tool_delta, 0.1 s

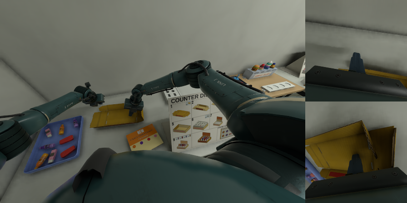R -148 555 402, -35 93 -5, 93 36 12, 0. L -365 528 480, -7 88 48, 99 0 15, 0. Base. Head -24 47. Camera 571, 0 73 68, 100 0 0

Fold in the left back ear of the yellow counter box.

R499512509497499500501 L466500503500500500500 B500500500 E501500
